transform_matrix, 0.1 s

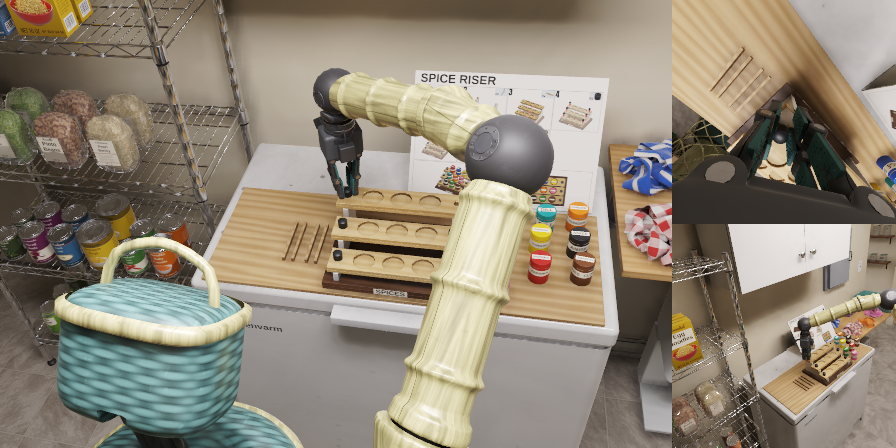R 818 -94 153, -2 -1 -100, 40 -92 0, 18. Camera -277 -271 1077, 72 14 -68, 11 -99 -8
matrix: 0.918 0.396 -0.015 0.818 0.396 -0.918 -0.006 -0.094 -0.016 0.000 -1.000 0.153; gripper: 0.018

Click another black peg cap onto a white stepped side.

matrix: 0.918 0.396 -0.013 0.818 0.396 -0.918 -0.002 -0.095 -0.013 -0.003 -1.000 0.150; gripper: 0.008
